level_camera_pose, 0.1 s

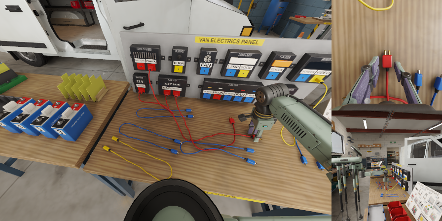R 431 505 323, 25 97 -5, -21 0 -98, 36. Base. Head 8 46. Camera 530, 0 72 70, 100 0 0
R608626331525597495479500402036 B500500500 E500500

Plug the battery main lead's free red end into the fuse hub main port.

R608626331525597495479500402000
